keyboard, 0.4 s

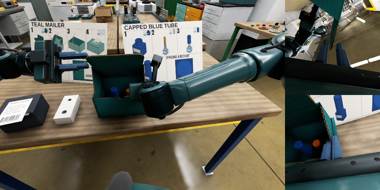R 8 281 379, -10 48 87, 99 0 11, 2. L -169 164 345, 99 -1 11, -9 -67 74, 20. Base. Camera 404, 0 65 76, 100 0 0

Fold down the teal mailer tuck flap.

R> x2 L> d18 f1 w2
